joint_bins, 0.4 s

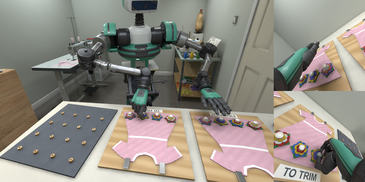R joints 81 28 -98 103 -144 90 -71, 503 -59 823, 2 0 -100, 89 -45 2, 6, tips 17 31 106, 18 61 108, 7 44 71, -10 41 63, -22 40 57. L joints 47 64 -64 105 0 -31 77, 597 244 852, 48 -9 -87, -86 12 -49, 30, tips 55 -104 74, 27 -143 97, 4 -154 102, -18 -145 97, -39 -121 88. Torso joints 247. Base. Camera 1083 -152 1264, -89 10 -45, 13 99 -3

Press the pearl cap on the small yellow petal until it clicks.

129 128 129 128 129 129 127 14 128 128 128 128 128 128 128 128 128 128 128 128 128 128 128 128 128 128 128 128 128 128 79 128 128 128 128 128 128 128 128 128 128 128 128 128 128 128 128 128 128 128
